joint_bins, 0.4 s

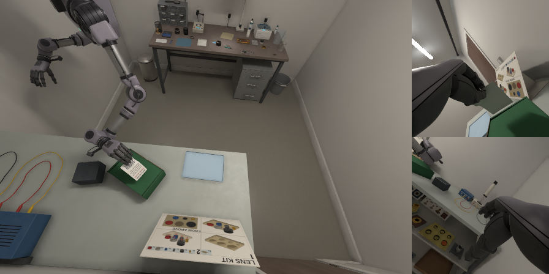R joints -20 24 125 69 -50 -49, 392 -187 174, 32 39 -87, 55 67 50, 92, tips 15 -7 124, 25 100 126, 5 100 125, -16 100 122, -39 98 105. L joints -6 30 73 -57 -96 108, 292 675 200, -23 77 -59, 13 -57 -81, 0, tips 15 -42 124, 21 -53 125, 5 -53 125, -11 -49 121, -29 -50 110. Torso joints 739. Base. Camera 233 1112 938, -40 -33 -86, -72 69 7

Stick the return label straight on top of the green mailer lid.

128 128 128 128 128 128 244 128 128 128 128 128 128 128 128 128 128 128 128 128 128 128 136 119 105 120 135 141 0 128 128 128 128 128 128 128 128 128 128 128 128 128 128 128 128 128 128 128
